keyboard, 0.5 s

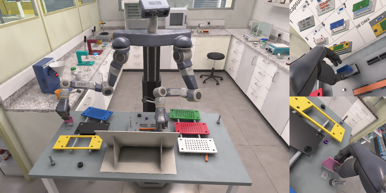R -554 777 992, 0 100 1, -6 1 -100, 0, tips 15 39 124, 23 53 125, 6 52 125, -10 43 56, -22 42 51. L 73 773 854, -1 100 -5, -3 5 100, 25, tips 15 -27 125, 24 -66 125, 7 -66 126, -10 -40 66, -21 -39 59. Base. Camera 854, -1 52 85, 100 2 0

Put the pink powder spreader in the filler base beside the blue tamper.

R> d93 r24 s23 L> d70 s45 i1 q18
